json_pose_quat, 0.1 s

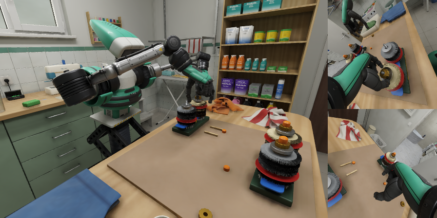R 569 -133 229, -2 8 -100, 97 26 0, 41, tips 15 8 125, 15 85 126, 7 43 74, -10 41 66, -21 39 60. L 483 120 170, 0 0 -100, -26 96 0, 27, tips 17 -18 124, 15 -77 125, 7 -44 69, -10 -40 61, -22 -40 55. Base. Camera 734 -709 413, -46 82 -35, 88 48 -3
{"right": {"position": [0.569, -0.133, 0.229], "rotation": [0.033, -0.608, -0.793, -0.026], "gripper": 0.041, "thumb": [0.015, 0.008, 0.125], "index": [0.015, 0.085, 0.126], "middle": [0.007, 0.043, 0.074], "ring": [-0.010, 0.041, 0.066], "little": [-0.021, 0.039, 0.060]}, "left": {"position": [0.483, 0.120, 0.170], "rotation": [0.002, 0.133, -0.991, 0.000], "gripper": 0.027, "thumb": [0.017, -0.018, 0.124], "index": [0.015, -0.077, 0.125], "middle": [0.007, -0.044, 0.069], "ring": [-0.010, -0.040, 0.061], "little": [-0.022, -0.040, 0.055]}, "base": [0.000, 0.000, 0.000]}

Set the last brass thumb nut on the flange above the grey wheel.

{"right": {"position": [0.574, -0.146, 0.223], "gripper": 0.031, "thumb": [0.015, 0.017, 0.125], "index": [0.016, 0.081, 0.126]}, "left": {"position": [0.483, 0.122, 0.182], "thumb": [0.016, -0.018, 0.124], "index": [0.015, -0.076, 0.125], "middle": [0.006, -0.044, 0.073], "ring": [-0.010, -0.041, 0.065], "little": [-0.021, -0.039, 0.059]}}
